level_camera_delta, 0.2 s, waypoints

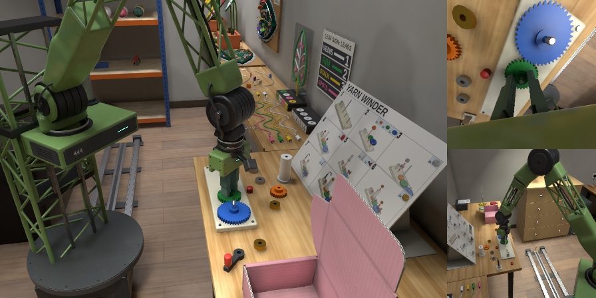R 17 552 757, 0 100 0, -64 0 -77, 23. Base. Camera 580, 0 48 88, 100 0 0

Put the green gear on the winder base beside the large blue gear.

R500500500500501500515
